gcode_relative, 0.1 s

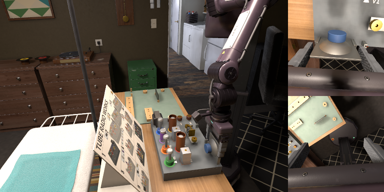R 436 87 574, 0 0 -100, 0 -100 0, 110. L 7 675 105, -1 0 -100, 47 -88 0, 90. Base. Camera 41 1250 595, 35 -81 -46, -93 -37 -5

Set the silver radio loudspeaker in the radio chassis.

T1 G91 G1 X0.3 Y0.6 Z-0.1
T2 G91 G1 X0.0 Y0.0 Z0.0 A0.0 B0.0 C0.0 S95.4
